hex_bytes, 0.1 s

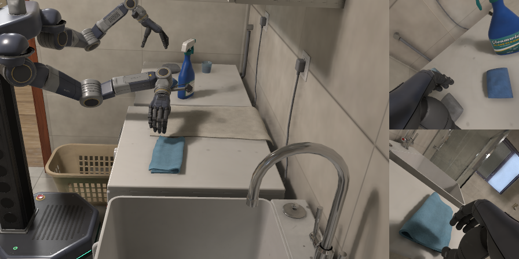R -82 692 1277, -1 89 -46, -1 -46 -89, 40, tips 15 19 124, 21 74 125, 4 75 125, -13 75 122, -28 78 110. L -176 566 1937, 0 100 0, -100 0 -4, 96, tips 15 12 123, 21 -106 124, 4 -106 125, -13 -107 122, -28 -104 102. Camera 744, 2 47 88, 100 -5 0

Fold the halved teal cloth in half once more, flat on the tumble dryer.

81B90D82A8D28058017B7800800800800800800800800800800800800800800800800800800800800800000800800800800800800800800800800800800800800800
